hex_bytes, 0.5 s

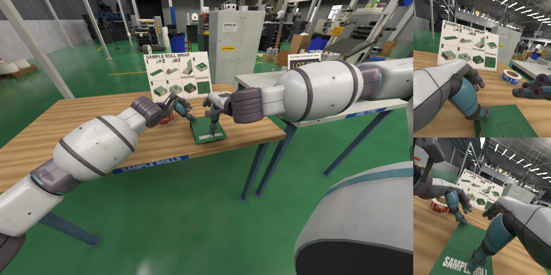R 13 325 516, -24 90 37, -18 -42 89, 119, tips 21 -14 152, 30 128 154, 6 130 154. L -82 352 603, 65 66 37, 34 18 -92, 52, tips 18 -18 153, 30 -91 154, 6 -92 154. Camera 437, 0 65 76, 100 0 0

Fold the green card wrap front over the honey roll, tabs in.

80471A9AA7C17EF7E60008008008008008008008008008007F779A80C8018007FF9658337B980F800800800800800800
